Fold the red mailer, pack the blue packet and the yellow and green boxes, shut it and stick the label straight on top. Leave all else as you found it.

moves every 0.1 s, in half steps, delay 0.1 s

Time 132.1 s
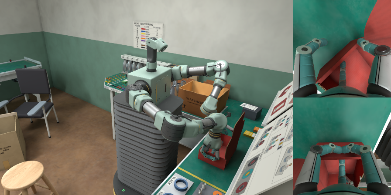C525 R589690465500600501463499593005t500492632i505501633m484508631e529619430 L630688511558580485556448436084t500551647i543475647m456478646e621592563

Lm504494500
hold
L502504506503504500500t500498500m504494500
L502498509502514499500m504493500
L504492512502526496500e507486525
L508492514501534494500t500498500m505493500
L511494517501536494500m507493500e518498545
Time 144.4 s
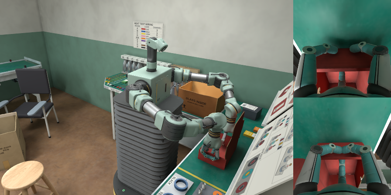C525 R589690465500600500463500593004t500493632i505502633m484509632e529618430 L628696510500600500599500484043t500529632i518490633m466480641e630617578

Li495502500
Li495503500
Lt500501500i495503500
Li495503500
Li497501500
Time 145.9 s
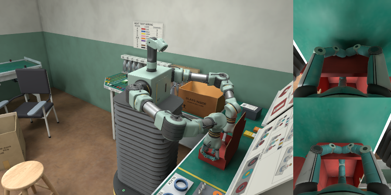C525 R589690465500600500464500593004t500493632i505502633m484508631e529618430 L629696511500600500599500484014t500517627i503504627m479491634e630617578

Lt500508504i501494503m495495502
Lt500500499i495498497m504501498
L496496501t500491494i488504489m513507492
Lt500490494i486505487m515509491
Lt500488496i483506488m516509487
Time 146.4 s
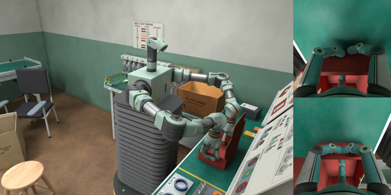C525 R589690465500600500464500593004t500493632i505502633m484508631e529618430 L629696511500600500599500484016t500521629i503502628m479488633e630617578

Lt500492499i484504491m514506490
Lt500497501i488501496m508502494
Lt500500502i494499500m500498500
Lt500503502i497496501m497497501
Lm498498501
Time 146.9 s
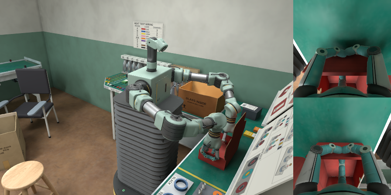C525 R589690465500600500464500593004t500493632i505502633m484508631e529618430 L629696511500600500599500484011t500516630i500504630m482491630e630617578

Lt500500501m500500501
Lt500494498i491501494m507504497
Lt500489494i485505487m514508491
Lt500487493i482507484m516509489
Lt500492496i487504489m510505494
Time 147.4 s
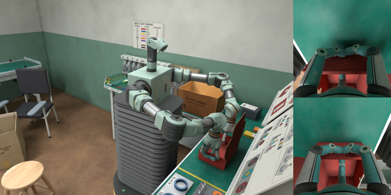C525 R589690465500600499464501593004t500493632i505502633m484508631e529618430 L629696511500600500599500484010t500516631i500503631m483491631e630617579

Lt500498499i492500495m505501498
Lt500503501i497496500m499498501
Lt500503501i498496500
Lt500502500i498496499
Lt500499498i495499496m503501498
Lt500493495i488503489m510506493
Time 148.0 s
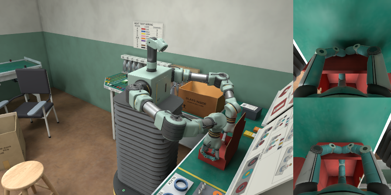C525 R589690465500600499464501593004t500493632i505502633m484508631e529618430 L629696511500600500599500484012t500518632i501502632m481489632e630617578

Lt500488493i482506483m516509489
Lm514508490
Lt500495497i487503490m510505494
Lt500500499i492499495m505502498
Lt500504502i497496500m499499501
Lt500504502i498496500
hold
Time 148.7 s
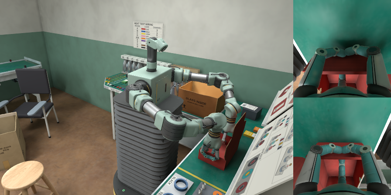C525 R589690465500600500464500593004t500493632i505502633m484508631e529618430 L629696511500600500599500484010t500516630i501503631m482490631e630617578

Lt500499500i494498497m502501499
Lt500492496i488503490m509505494
Lt500487492i482506483m515509489
Lt500490493
Lt500495496i487503489m510505494
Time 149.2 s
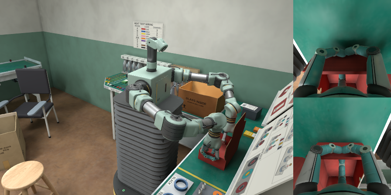C525 R589690465500600499464501593004t500493632i505502633m484508631e529618430 L628696511500600500599500484009t500514630i500503631m483491630e630617578

Lt500500499i492499495m505502498
Lt500504502i497496500m499499501
Lt500504502i498495500m499498501
hold
Lt500498499i493499496m504502498
Lt500491495i486504489m511507493
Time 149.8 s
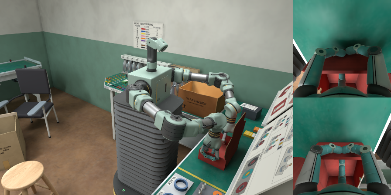C525 R589690465500600500464500593004t500493632i505502633m484508631e529618430 L629696511500600500599500484012t500518631i501502632m482489631e630617578

Lt500488492i482507483m515510489
Lt500491494i483505484m514508490
Lt500496498i488502491m509504495
Lt500501500i493498496m504501499
Lt500505502i498495500m498498501
hold
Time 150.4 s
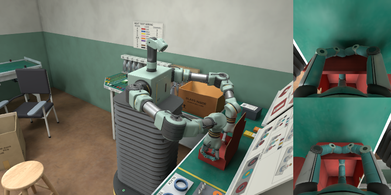C525 R589690465500600500464500593004t500493632i505502633m484508631e529618430 L628696511500600500599500484010t500516630i500503631m483491631e630617578

Lt500502501i497496499m500499500
Lt500494497i490502492m508504495
Lt500488493i483506485m514509490
Lt500488493i482506483m515509489
Lt500494496i486503488m511506493
